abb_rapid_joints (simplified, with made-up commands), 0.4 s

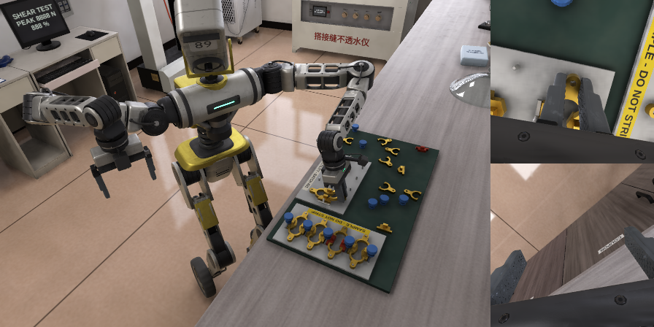R joints 12 114 13 117 -56 100 -149, 292 -362 297, 0 0 -100, 0 100 0, 110. L joints 96 51 -111 115 -109 75 96, 442 230 48, 24 13 -96, 47 -88 0, 15. Torso joints 361. Base. Camera 1043 -392 881, -70 34 -63, 49 87 -8
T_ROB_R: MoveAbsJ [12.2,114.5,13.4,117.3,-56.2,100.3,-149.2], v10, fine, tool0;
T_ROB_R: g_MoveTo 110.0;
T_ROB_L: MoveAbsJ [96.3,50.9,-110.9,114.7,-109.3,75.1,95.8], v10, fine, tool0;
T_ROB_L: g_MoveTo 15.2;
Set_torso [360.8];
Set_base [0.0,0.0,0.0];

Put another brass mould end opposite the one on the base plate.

T_ROB_R: MoveAbsJ [12.1,114.4,13.3,117.4,-56.3,100.3,-149.2], v10, fine, tool0;
T_ROB_L: MoveAbsJ [96.3,50.8,-112.0,114.8,-110.1,73.8,96.8], v20, fine, tool0;
T_ROB_L: g_MoveTo 0.2;
